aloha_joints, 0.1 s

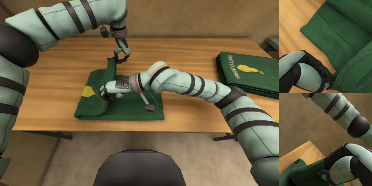R joints 73 36 -50 123 84 -50 16, 383 114 125, 0 53 -85, 0 85 53, 0, tips 14 38 102, 17 49 105, 4 46 104. L joints 110 41 -77 70 137 -115 2, 592 108 124, 0 62 -78, 0 78 62, 0, tips 12 -35 103, 15 -48 105, 3 -46 104. Torso joints 136. Base. Head 0 42. Camera 218 -2 426, 53 0 -85, 0 -100 0
[1.928, 0.710, -1.342, 1.229, 2.387, -2.001, 0.029, 0.00, 0.012, -0.035, 0.103, 0.015, -0.048, 0.105, 0.003, -0.046, 0.104, 1.280, 0.630, -0.876, 2.151, 1.472, -0.869, 0.286, 0.00, 0.014, 0.038, 0.102, 0.017, 0.049, 0.105, 0.004, 0.046, 0.104, 0.136, 0.000, 0.000, 0.000, 0.001, 0.733]

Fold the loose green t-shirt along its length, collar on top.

[1.925, 0.716, -1.340, 1.233, 2.386, -2.000, 0.027, 0.00, 0.015, -0.051, 0.096, 0.017, -0.034, 0.099, 0.004, -0.041, 0.101, 1.284, 0.624, -0.879, 2.147, 1.468, -0.871, 0.291, 0.00, 0.016, 0.052, 0.096, 0.017, 0.035, 0.100, 0.004, 0.043, 0.102, 0.136, 0.000, -0.043, 0.000, 0.000, 0.731]
